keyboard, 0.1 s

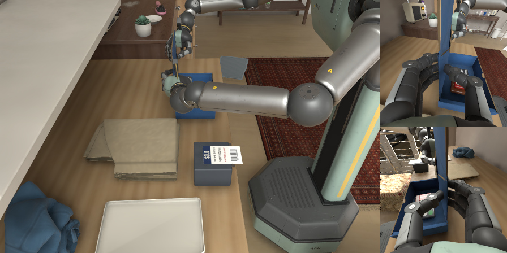R -61 557 1127, -15 25 -96, -99 -2 15, 0, tips 0 -7 140, 23 11 145, 0 11 145, -23 11 144. L -62 557 953, -14 24 96, 99 2 14, 0, tips 0 7 140, 23 -11 145, 0 -11 145, -23 -11 145. Base. Camera 721, -1 64 77, 100 1 0

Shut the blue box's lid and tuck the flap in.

R> d4 f1 j3 L> d5 f1 s1 j3 x1
